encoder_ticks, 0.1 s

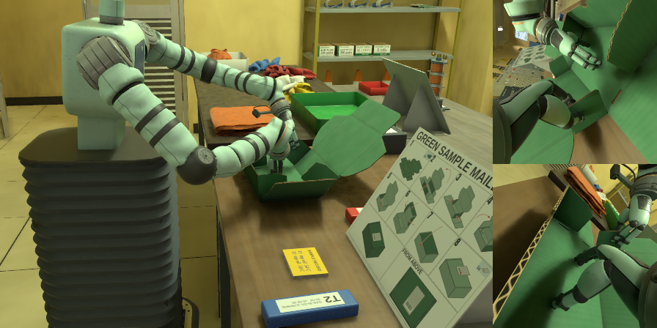R joints 43 25 -41 86 82 -74 -12, 477 -23 14, 1 2 -100, 24 97 2, 77, tips 15 -5 104, 17 85 105, 4 84 105. L joints 55 47 -56 91 84 -50 -30, 555 113 75, 41 5 -91, -12 99 0, 0, tips 11 -32 103, 17 -41 105, 5 -42 103. Torso joints 254. Base. Camera 298 -1348 564, 6 93 -35, 100 -7 0
2536,2329,1577,3022,2979,1206,1912,77,15,-5,104,17,85,105,4,84,105,2671,2582,1414,3086,2999,1474,1704,0,11,-32,103,17,-41,105,5,-42,103,254,0,0,2048

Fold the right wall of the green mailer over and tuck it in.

2538,2319,1571,2993,2977,1208,1896,78,7,-1,104,17,86,105,2,94,106,2655,2593,1409,3124,2983,1471,1739,0,18,-63,85,15,-18,91,5,-34,98,253,0,0,2048
